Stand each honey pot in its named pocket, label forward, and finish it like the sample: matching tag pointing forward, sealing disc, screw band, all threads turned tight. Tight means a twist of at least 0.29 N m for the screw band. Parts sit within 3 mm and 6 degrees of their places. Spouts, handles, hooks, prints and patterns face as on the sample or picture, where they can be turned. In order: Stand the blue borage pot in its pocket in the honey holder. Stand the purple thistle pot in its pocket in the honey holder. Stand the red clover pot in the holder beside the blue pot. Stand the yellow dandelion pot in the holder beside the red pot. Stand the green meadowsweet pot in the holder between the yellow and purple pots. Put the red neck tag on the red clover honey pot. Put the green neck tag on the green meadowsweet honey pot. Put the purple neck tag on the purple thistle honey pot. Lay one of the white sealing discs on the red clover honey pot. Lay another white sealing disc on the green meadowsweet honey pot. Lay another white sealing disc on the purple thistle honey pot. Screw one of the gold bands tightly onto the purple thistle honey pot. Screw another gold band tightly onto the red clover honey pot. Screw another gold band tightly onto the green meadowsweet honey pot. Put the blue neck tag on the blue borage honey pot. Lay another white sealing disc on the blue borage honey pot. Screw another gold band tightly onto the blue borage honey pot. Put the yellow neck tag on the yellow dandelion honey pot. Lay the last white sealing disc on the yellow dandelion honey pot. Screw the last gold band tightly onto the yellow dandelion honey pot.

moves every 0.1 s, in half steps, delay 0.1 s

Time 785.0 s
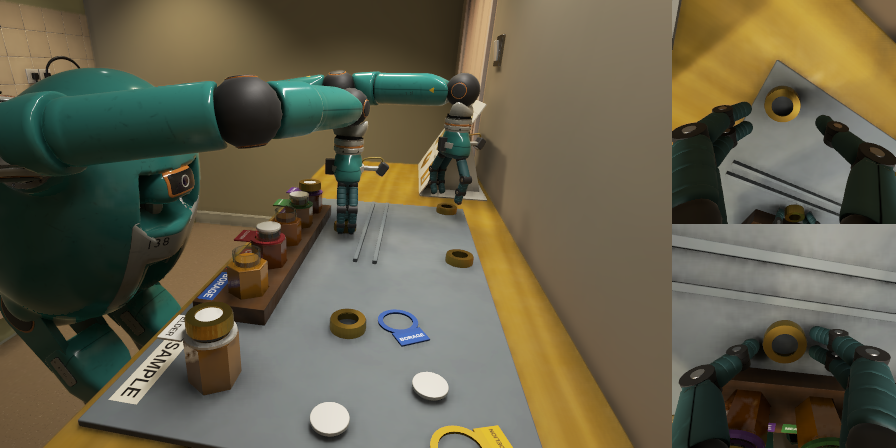C521 R504573449500600500500500400052t500465646i512534647m488534647e467511385 L565565480499600500531500405068t500543645i512458647m488458647e498510512

R500500500t500505500i500495500m500495500
Rt500505500i500495500m500495500
Rt500501500i500495500m500495500
Rt500506498i500495499m500495499
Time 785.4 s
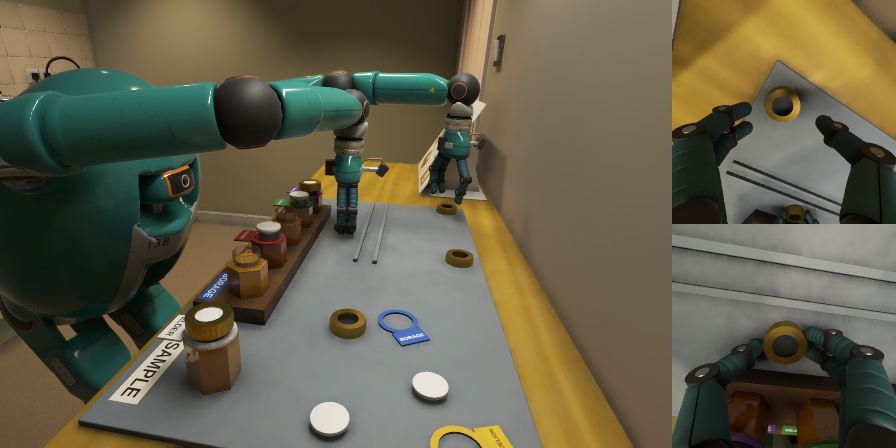C521 R504573449500600500500500400042t500470646i512529647m488530647e467512385 L565565480500600500531500405068t500543645i512458647m488458647e498510512

Rt500519494i500487496m500487496
R500496500t500530488i500479493m500479493
R500480500500496500500t500532487i500477492m500477492
R499460498500486500500i500476492m500476492
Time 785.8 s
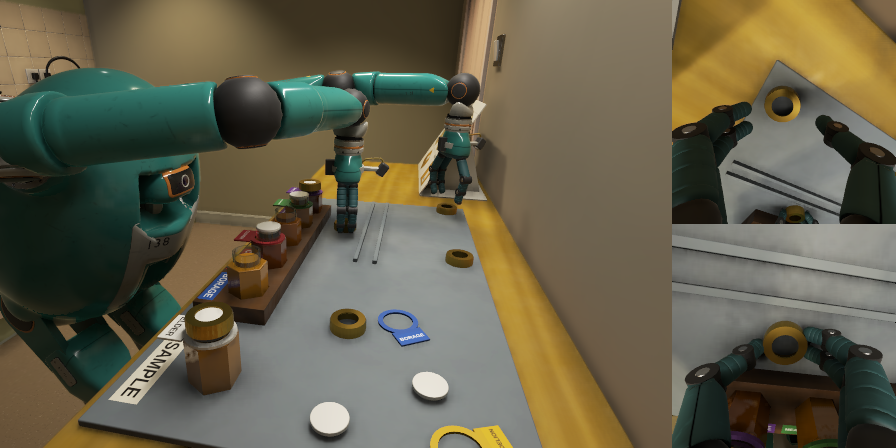C521 R504572449500600500500500400039t500472645i512528646m488528646e467511385 L566565480499600500531500405068t500543645i512458647m488458647e498510512

R491438487500462500500
R483422470500438500500
R472416451500420500500
R462424436501410502500
